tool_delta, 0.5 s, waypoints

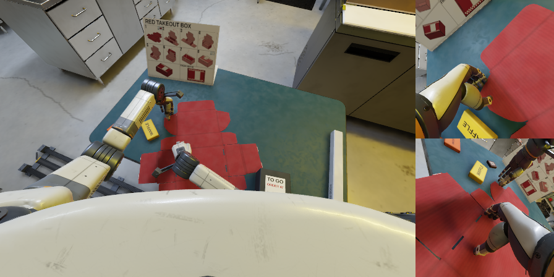R -124 691 261, 0 100 1, -36 -1 93, 88, tips 11 -6 124, 21 98 125, 3 96 124, -12 99 122, -28 99 105. L -201 680 498, -2 94 -34, -3 -34 -94, 35, tips 15 -24 124, 20 -78 127, 3 -70 125, -12 -71 122, -27 -72 109. Base. Head 0 62. Camera 1456, 0 88 47, 100 0 0

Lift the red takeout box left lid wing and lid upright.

R499497513501500501498t504503501i500500500m501501502r500500500l500501500 L503504497499500501486t500500500i501515498l500500500 B500500500
